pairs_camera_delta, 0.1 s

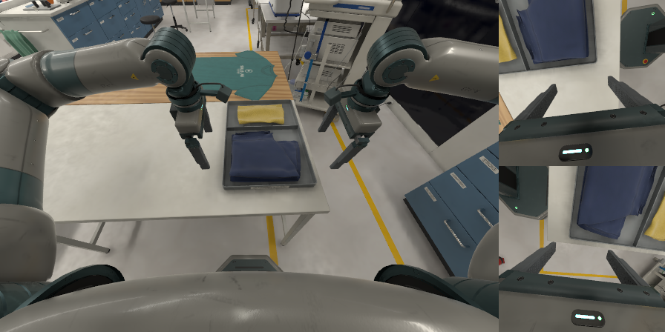R 246 -62 515, -1 48 88, -6 -88 48, 128. L -132 -61 514, 1 48 88, 5 88 -48, 128. Base. Head 0 54. Camera 1415, 0 -58 -82

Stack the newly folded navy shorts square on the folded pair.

R: position x=+15 y=-6 z=-8 rotation rx=-0.8 ry=+0.6 rz=-0.3 | L: position x=-15 y=-6 z=-8 rotation rx=-0.6 ry=-0.5 rz=+0.3 grip=+1 | base forward=+0 left=+0 turn_left=+0.0
